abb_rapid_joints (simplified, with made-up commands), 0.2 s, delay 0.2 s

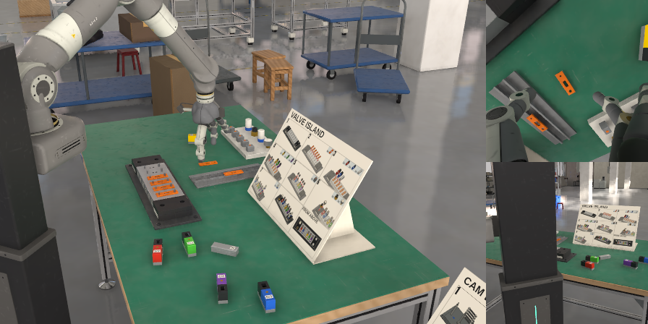R joints 9 54 -17 90 14 43 -55, 636 -213 67, 5 0 -100, 99 10 5, 108, tips 0 -71 176, 30 125 157, 0 60 178, -30 125 157. Torso joints 864. Base. Camera -910 -951 809, 84 33 -42, 37 -93 0
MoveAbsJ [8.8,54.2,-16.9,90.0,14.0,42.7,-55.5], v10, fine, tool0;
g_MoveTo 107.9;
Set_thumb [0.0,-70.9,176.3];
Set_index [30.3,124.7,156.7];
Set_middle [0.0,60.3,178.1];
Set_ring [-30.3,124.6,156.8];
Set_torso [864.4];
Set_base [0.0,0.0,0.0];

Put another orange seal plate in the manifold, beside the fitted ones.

MoveAbsJ [14.9,55.5,-9.2,88.0,6.0,42.5,-80.6], v200, fine, tool0;
g_MoveTo 77.7;
Set_thumb [0.0,-57.9,175.8];
Set_index [30.3,125.0,156.3];
Set_middle [0.0,41.2,170.1];
Set_ring [-30.3,124.3,157.2];
Set_torso [865.4];
